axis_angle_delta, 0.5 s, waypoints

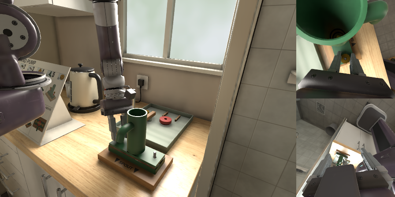R 342 -113 323, 3 44 -90, -80 -53 -28, 94. L 196 380 76, 30 -18 -94, -47 -88 2, 29. Base. Camera 493 44 375, -47 81 -35, 85 52 6

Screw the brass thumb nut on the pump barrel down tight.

right position: 0.0 0.1 0.0; rotation: -0.94 -0.33 -0.09 0.1
left position: 0.0 0.7 -0.2; rotation: 0.06 -0.01 -1.00 29.1; gripper: 4.4
base: 0.0 0.1 0.0
